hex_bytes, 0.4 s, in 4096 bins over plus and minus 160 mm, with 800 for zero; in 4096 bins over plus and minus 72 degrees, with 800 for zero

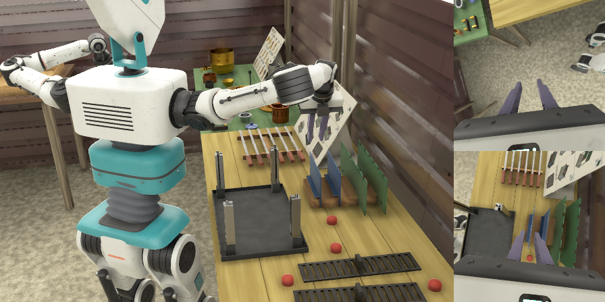R 250 668 1498, -3 94 34, 100 1 6, 26. L -471 646 1881, 10 97 22, 9 22 -97, 42. Base. Camera 920, -2 43 90, 100 6 0

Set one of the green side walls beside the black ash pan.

86BD139617E2801801CC8800800800800800800AC9800800800
